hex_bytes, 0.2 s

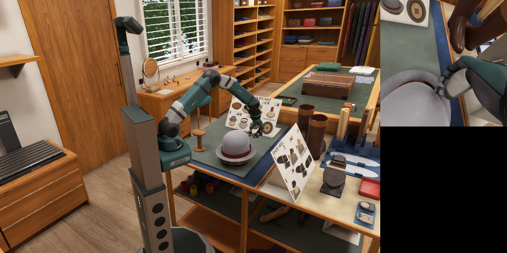R 365 763 1456, -41 91 3, 90 41 14, 12, tips 16 29 123, 21 55 122, 4 58 124. Base. Camera 1698, -3 42 91, 100 6 0

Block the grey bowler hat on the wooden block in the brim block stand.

80D7C0770800800800DA68008008007FD812805800814815800800800
